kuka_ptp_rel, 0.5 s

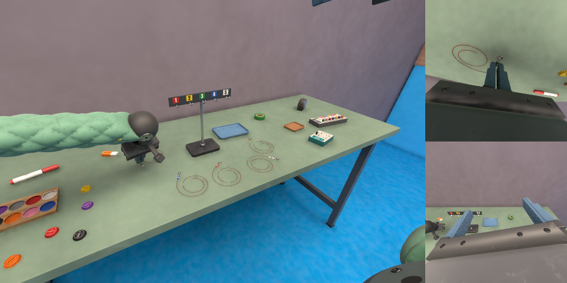R joints 31 77 34 133 -109 88 20, 497 -540 1376, 98 -6 -21, 0 -97 26, 110. L joints 99 20 -101 106 -116 85 -77, 784 -71 886, 50 13 -86, -25 97 0, 5. Torso joints 536. Camera 141 -47 1318, 76 -39 -52, -46 -89 0

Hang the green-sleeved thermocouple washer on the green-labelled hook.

R: PTP_REL {A1 -0.03, A2 0.02, A3 -0.08, A4 -0.03, A5 -0.04, A6 -0.07, A7 0.01}
L: PTP_REL {A1 1.08, A2 0.21, A3 0.89, A4 0.46, A5 1.32, A6 0.90, A7 -0.34}
L: GRIP(0.4)
